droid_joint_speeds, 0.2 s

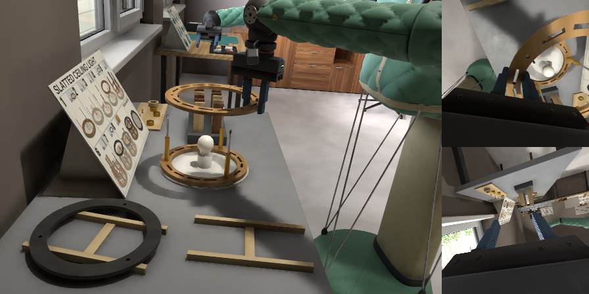R joints 52 81 -62 93 -30 67 90, 702 -524 973, 15 89 -42, -99 17 1, 66. L joints 88 69 -90 123 88 -89 -69, 626 353 981, 0 0 -100, 84 -54 -1, 28. Torso joints 665. Camera 792 1214 1259, -10 -91 -41, -99 8 8

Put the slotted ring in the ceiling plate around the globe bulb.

[0.01, 0.01, 0.01, 0.02, 0.00, 0.00, 0.02, 0.40, 0.02, -0.29, -0.16, -0.06, -0.07, 0.10, 0.12, 0.86, -0.012]
